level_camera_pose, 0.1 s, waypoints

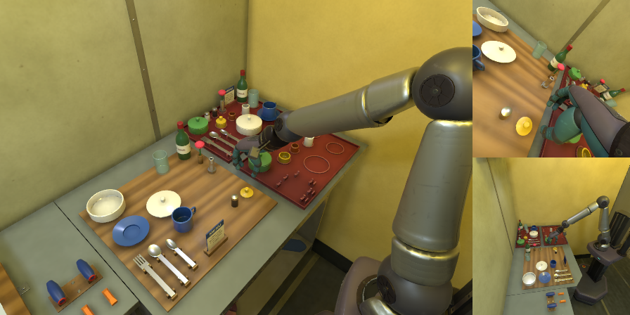R 36 625 645, -1 100 0, -74 -1 67, 40, tips 15 19 125, 24 75 126, 6 75 125, -10 40 66, -21 39 60. Base. Camera 707, 0 67 74, 100 -1 0
R509656411499600500426499567040t500500500i500500500m500500500r500500500l500500500 B500500500

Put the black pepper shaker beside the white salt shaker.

R501660393500600500425500566041t500499500m500501500r500500499
